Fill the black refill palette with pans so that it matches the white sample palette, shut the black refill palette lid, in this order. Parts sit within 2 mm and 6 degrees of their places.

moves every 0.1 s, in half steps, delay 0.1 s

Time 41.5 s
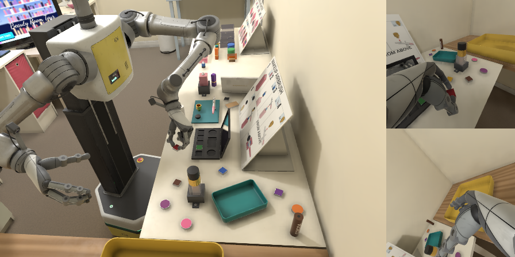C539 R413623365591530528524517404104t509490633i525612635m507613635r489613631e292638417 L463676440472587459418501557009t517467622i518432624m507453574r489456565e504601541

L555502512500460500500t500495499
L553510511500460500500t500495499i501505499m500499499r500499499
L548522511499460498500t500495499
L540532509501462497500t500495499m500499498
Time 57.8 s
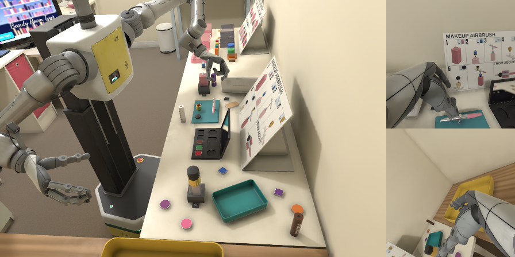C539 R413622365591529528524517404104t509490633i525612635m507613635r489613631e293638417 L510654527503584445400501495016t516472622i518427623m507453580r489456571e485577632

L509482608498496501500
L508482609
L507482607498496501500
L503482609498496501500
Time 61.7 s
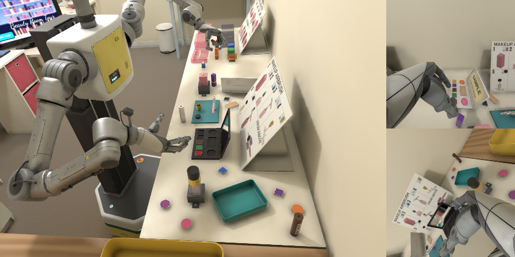C539 R467641430548521585563559450104t509490633i525612635m507613635r489613631e348656387 L513644587506582443401500489016t516472622i518427623m507453580r489456571e425564661

R526520609487472526500e623462457
R518522598481474527500e621448458
R509524583477478527500e620438463
R502528568473482525500e612432470
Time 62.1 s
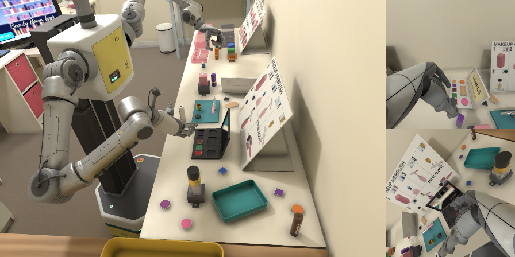C539 R472646453525536590561566456104t509490633i525612635m507613635r489613631e373650378 L513644587506582443401500489016t516472622i518427623m507453580r489456571e424564661

R497530550467486524500e605424474
R493528532464490521500e599416480
R491526512463496519500e589412486
R491524496461500516500e578412492
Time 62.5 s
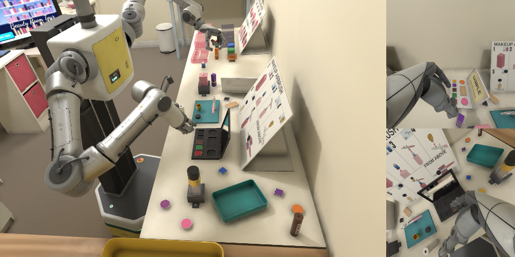C539 R471654462510559580554564446104t509490633i525612635m507613635r489613631e395634373 L513644587506582443401500489016t516472622i518427623m507453580r489456571e424564661

R492520479460504514500e569408495
R493514467458506511500e561408497
R494508457458510508500e554408501
R497502451459512505500e546412503
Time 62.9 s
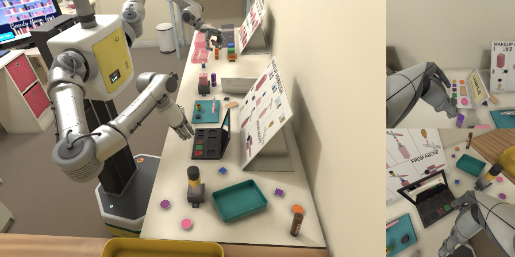C539 R470659456507581559547550427104t509490633i525612635m507613635r489613631e409615372 L513644587506582443401500489016t516472622i518427623m507453580r489456571e424564661

R497496444463514503500e535412505
R498488441465514499500e527418507 Le504500500
R498484441467514498500e522424510
R498480441468514497500e519432512
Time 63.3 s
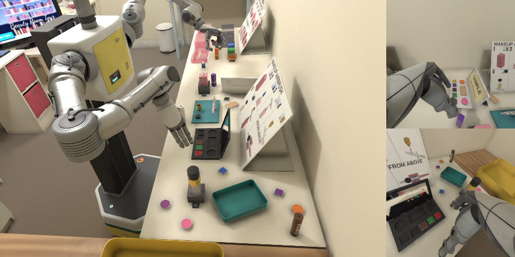C539 R470658443511593535538528412104t509490633i525612635m507613635r489613631e416597372 L513644587506582443401500489016t516472622i518427623m507453580r489456571e424565661

R498480445472514495500e514444513
R497478451475514496500e509448508
R496478456479512496500e504454507
R496480461482510497500e505462509
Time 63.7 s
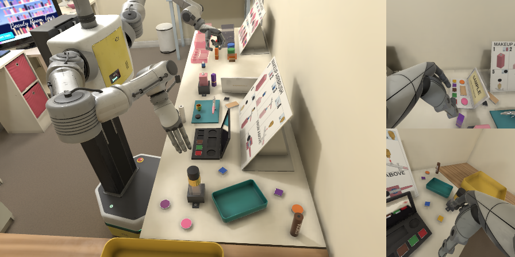C539 R470655431517597515528509405104t509490633i525612635m507613635r489613631e418583374 L513644587506582443401500489016t516472622i518427623m507453580r489456571e424564661

R497482467485508497500e504470507
R498486476489506497500e505478509
R497490483492504498500e503486505
R497492490e503492505
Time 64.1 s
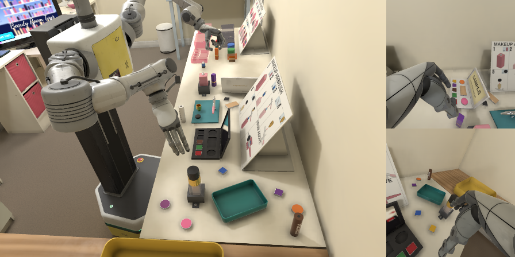C539 R470651425520598504523499403104t509490633i525612635m507613635r489613631e418576375 L513644587506582443401500489016t516472622i518427623m507453580r489456571e424564661

R498496497499502498500
R497498499
R497500499500500500500
hold
hold
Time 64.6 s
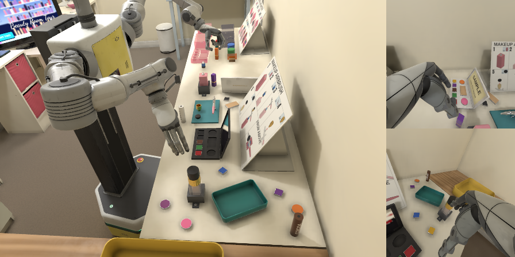C539 R470651424521598503522498403104t509490633i525612635m507613635r489613631e418575375 L513644587506582443401500489016t516472622i518427623m507453580r489456571e424564661

Ri498500500m499491500r500498500
Ri496500500m499468493r499473500
Ri493500500m499443471r499442481
Ri493500500m500448453r500436454
Rm502468454r501460446
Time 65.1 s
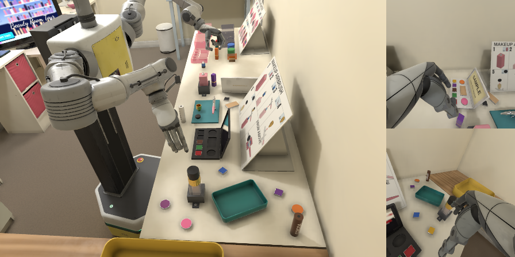C539 R470651424521598503522498403089t509490633i521612635m505579627r488584630e418575375 L513644587506582443401500489016t516472622i518427623m507453580r489456571e424564661

Rr502486462
Rr501498485
Rm500499497r501499493
Rr500501496
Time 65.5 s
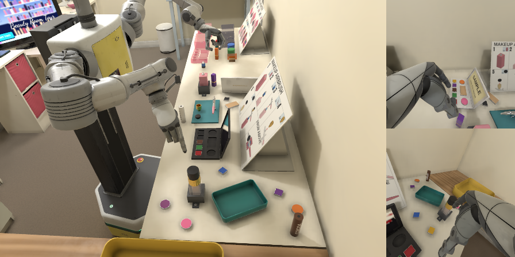C539 R470651424521598503522498403073t509490633i516612634m507547582r489543576e418575375 L513644587506582443401500489016t516472622i518427623m507453580r489456571e424564661

Rm500500499r500501497
hold
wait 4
R497490499
R499486498t501504501i500493502
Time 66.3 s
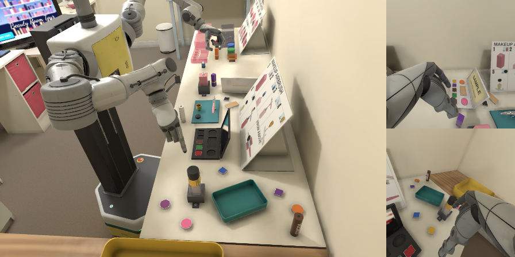C539 R470651424521598503522498403073t509490633i516612634m507547580r489544572e418575375 L513644587506582443401500489016t516472622i518427623m507453580r489456571e424564661

R507510496500500496500t501507501i500490502
R516546491500500493500t502510501i500488501
R521578488503500489500t502510500i500489500
R521594488504500486500t502510500i500491498
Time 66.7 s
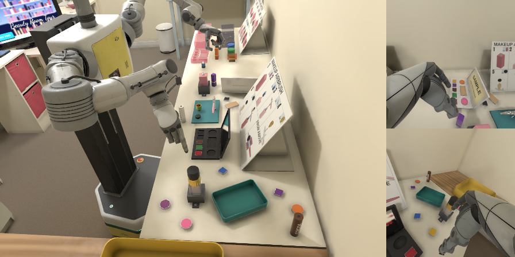C539 R472654423523597503522497403061t510497634i516602636m507547580r489544572e418578375 L513644587506582443401500489016t516472622i518427623m507453580r489456571e424564661

R520600486504500484500t502509497i500491494
R518600487504500484500t502509494i500490491
R513586490504500486500t502510491i500490490
R508570493503500489500t502510490i500490493
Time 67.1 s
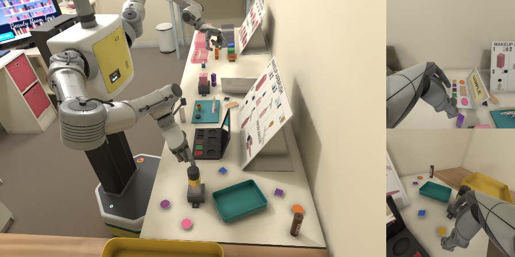C539 R478674421532594505522498402042t512510632i516588630m507547580r489544572e420592375 L513644587506582443401500489016t516472622i518427623m507453580r489456571e424564661

R504548495t502510494i501491497
R499530498t502509497i501497499
R498514501t501507499i500496500
Rt499501502i501494498m500500499r500500499
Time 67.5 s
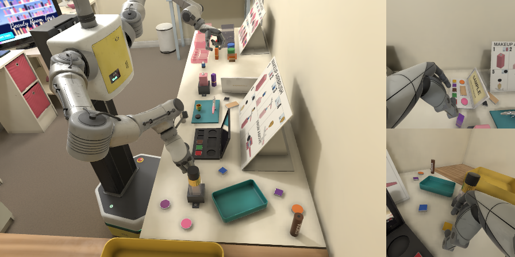C539 R479686420536593507522498402024t515522623i517577624m507547580r489544572e421600375 L513644587506582443401500489016t516472622i518427623m507453580r489456571e424564661

Rt499493502i500499500m500501500
Rt499496499i500500501m500501500
Rt500500498m500500501
hold
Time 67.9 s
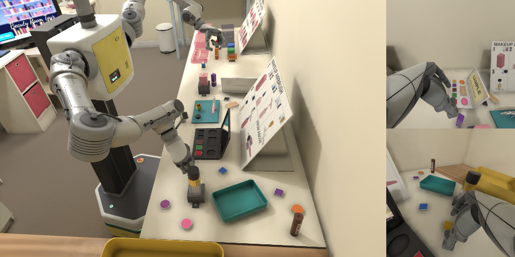C539 R479686420537593507522498402026t514520624i517575623m507547580r489544571e421600375 L513644587506582443401500489016t516472622i518427623m507453580r489456571e424564661

R498500497t501505500r500500501
R497500495t500507499i501493497m500500499r500500499
Rt501515497i502485494m500500496r500500497
Rt500501500i500501500m500500499r500500501
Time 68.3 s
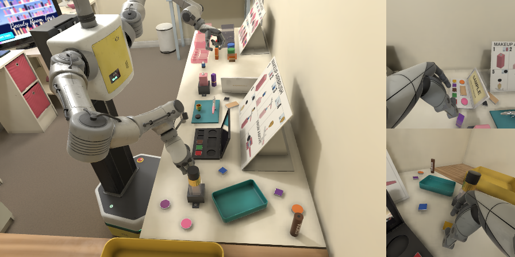C539 R479686419537593507522498402017t516526622i518572623m507547580r489544571e421600375 L513644587506582443401500489016t516472622i518427623m507453580r489456571e424564661

Rm500500501r500500501
Rr500500502
hold
hold
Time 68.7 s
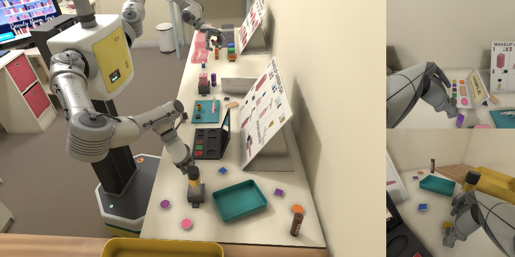C539 R479686419537593507522498402019t516526622i517575624m507547580r489544571e421600375 L513644587506582443401500489016t516472622i518427623m507453580r489456571e424564661

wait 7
R497504499e507498505
R498512501
R498518501 L497496499
R498520501
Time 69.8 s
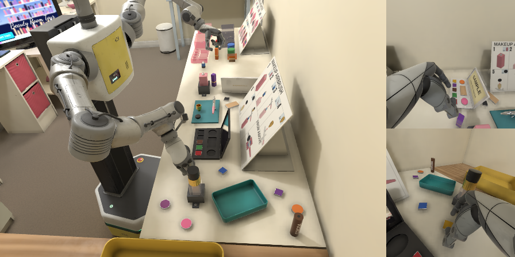C539 R479688420537593507522498402019t516526622i517575624m507547580r489544571e422600375 L513644587506582443401500489016t516472622i518427623m507453580r489456571e424565661

R498516501
R498512501
hold
hold
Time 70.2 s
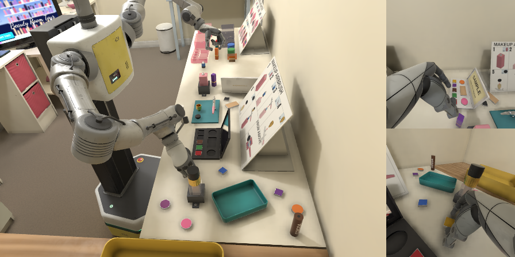C539 R479692420537593507522498402019t516526622i517575624m507547580r489544571e422603376 L513644587506582443401500489016t516472622i518427623m507453580r489456571e424564661

hold
Rt500504500i500496500
Rt501505500i501495500
Rt501505500 L497498499
Rt501505500i501495500
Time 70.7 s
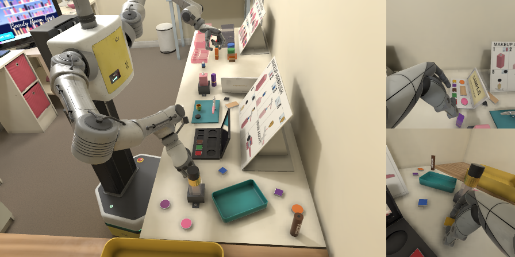C539 R479692420537593507522498402014t516529622i518572624m507547580r489544571e422603376 L513644587506582443401500489016t516472622i518427623m507453580r489456571e424564661

Rt501505500i500495500
Rt501505500i500495500
Rt500502499i500498499
Rt500503499i500496498m500500497r500500497
R499498498 L497498499
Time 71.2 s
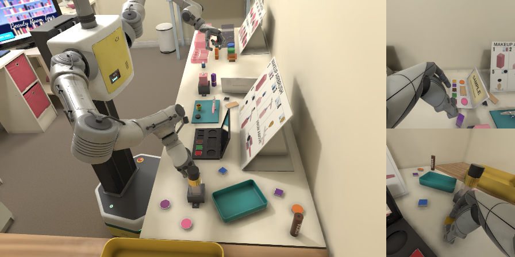C539 R479691420537593507522498402009t517532622i518569624m507547580r489544571e422603376 L513644587506582443401500489016t516472622i518427623m507453580r489456571e424564661

R499494498t500505499i500495499m500500496r500500497
R497486499i501496499m500500497r500500497
R497476499t500504499m500500497r500500497
R497474499t500504499m500500497r500501497
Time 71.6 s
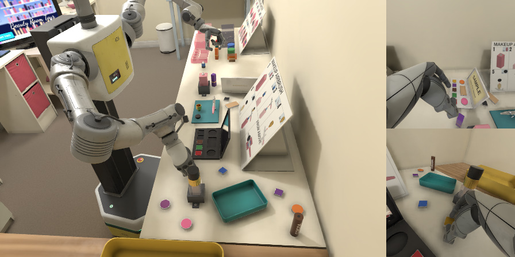C539 R479690420537593507522498402009t517533622i518568624m507547575r489544567e422602376 L513644587506582443401500489016t516472622i518427623m507453580r489456571e424564661

R497476499t500504499
R497482499t500504499
Rt500504499
hold
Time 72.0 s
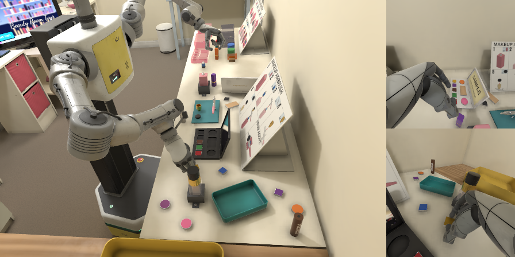C539 R479685420537593507522498402009t517533622i519568624m507547573r489545565e421599375 L513644587506582443401500489016t516472622i518427623m507453580r489456571e424564661

hold
R500490500
R499478503500498500500
R501468518500488500500
R502462536500476500500
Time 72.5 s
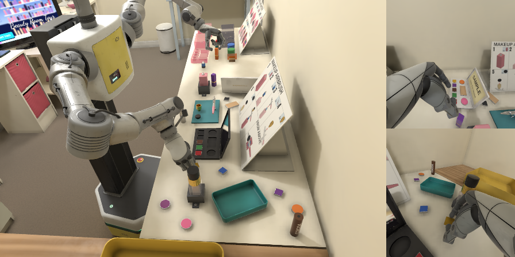C539 R480683420536593507523498403009t517533622i519568624m507547573r489545565e421597375 L513644587506582443401500489016t516472622i518427623m507453580r489456571e424564661

R504468551500468500500
R506478561500464500500
R508488565502462499500
R508492565502460499500
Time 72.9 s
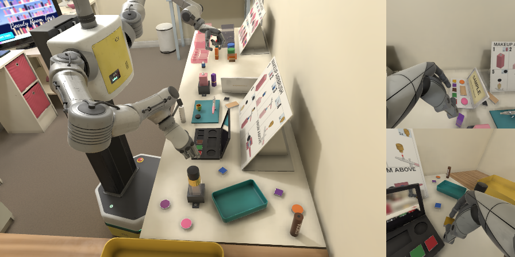C539 R481677432534593515546498411009t517533622i519568624m507547573r489545565e423593376 L513644587506582443401500489016t516472622i518427623m507453580r489456571e424564661

R508494565502460499500
R508494565502462499500e526494517
R507498568500462500500e529494518
R509498567500460500500t500504499e526494517
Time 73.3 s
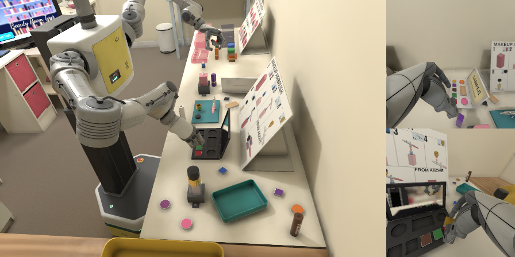C539 R483676447528593524569498427009t517533622i519568624m507547573r489545565e428592379 L513644587506582443401500489016t516472622i518427623m507453580r489456571e424564661

R508502565502460499500t500504499e523498516
R508504565502462499500t500505499e523502516
R508506565502462499500t500505499m500501499r500501499e529502522
R508510565502462499500t500504499
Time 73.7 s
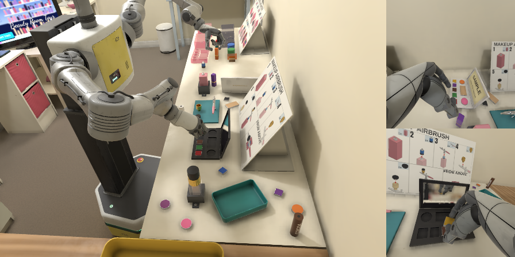C539 R484677462520593531587498450008t517533623i519568624m507547573r489545565e434592383 L513644587506582443401500489016t516472622i518427623m507453580r489456571e424564661

R507518563502462499500
R506528559502462499500
R505536541500468500500
R503540521501478502500
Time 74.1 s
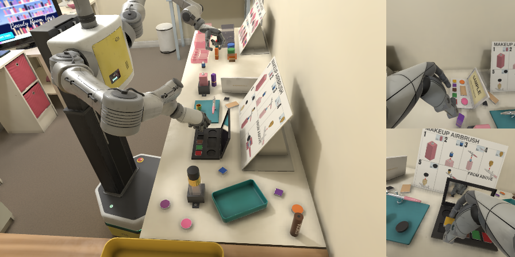C539 R486682475511593535597498476009t517533623i519568624m507548572r489546564e440593388 L513644587506582443401500489016t516472622i518427623m507453580r489456571e424564661

R500534507503488501500
R497522499
R496510498t500504498
Rt500503499
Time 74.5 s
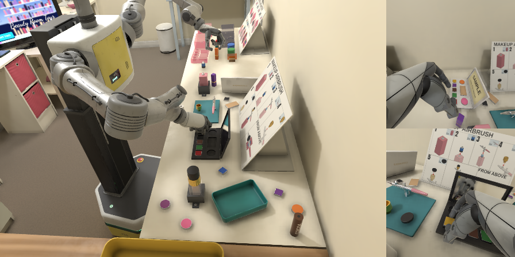C539 R486688477508593537599498484009t517533623i519568624m507548572r489546564e441597389 L513644587506582443401500489016t516472622i518427623m507453580r489456571e424564661

Rt500503499m500499501r500499501
Rt500503499
Rt500504499
hold
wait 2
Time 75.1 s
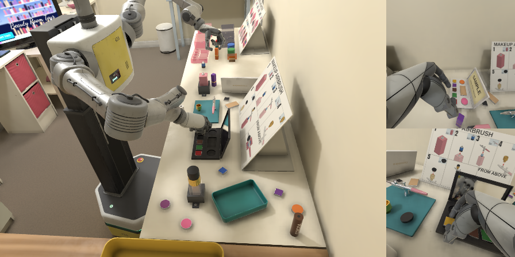C539 R486688477508593537599498483009t517533622i519568624m507547573r489545565e441598389 L513644587506582443401500489016t516472622i518427623m507453580r489456571e424564661

R499500498501500497500
R498502497502500496500
R496502498
R497502499
R497504499
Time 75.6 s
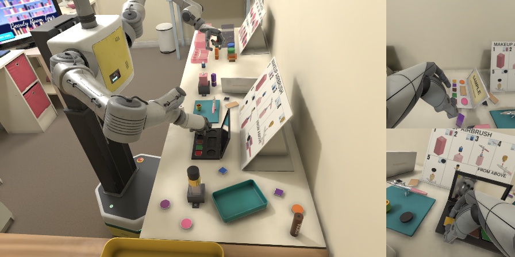C539 R486689477509592538599497483009t517533623i519568624m507547573r489545565e440599388 L513644587506582443401500489016t516472622i518427623m507453580r489456571e424564661

R499506498
R499506498
R497504499
hold
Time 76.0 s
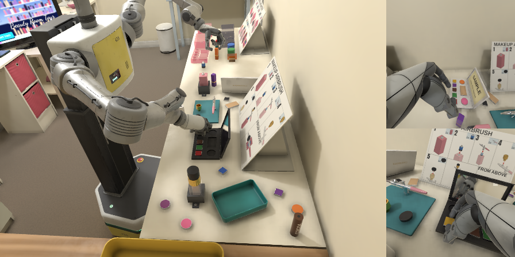C539 R486690477509592538599497483009t517533623i519568624m507547573r489545565e440600388 L513644587506582443401500489016t516472622i518427623m507453580r489456571e424564661

hold
Rt500502499i500498499
Rt500499500i500499500
Ri500501500
Rt500499500
Rt500499500i500502500
Rt500498500i500502500
Rt499496500i499503500
Rt499495500
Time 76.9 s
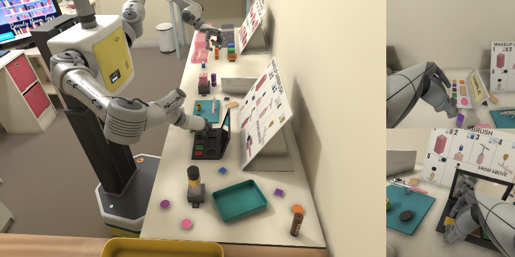C539 R486690477509592538599497483011t517531622i518570624m507547573r489545565e440601389 L513644587506582443401500489016t516472622i518427623m507453580r489456571e424564661

Ri500502500
Rt499497501
R499494498
R497486499
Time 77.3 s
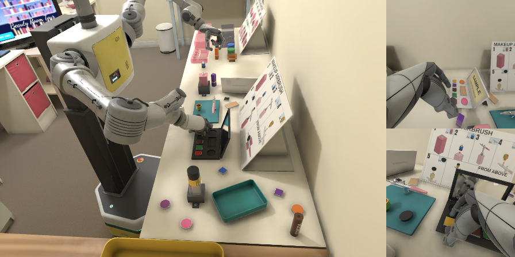C539 R486690477509592538599497483016t516528622i518572624m507547573r489545565e440601389 L513644587506582443401500489016t516472622i518427623m507453580r489456571e424564661

R498470497500504500500t499496500i499504500m500500503r500499503e503474501
R501448495502510499500t499494499i498507499m500500505r500499504e502460499
R506426487502514499500i498508499m500500505r500499505
R514414476501520497500i499505500m500500504
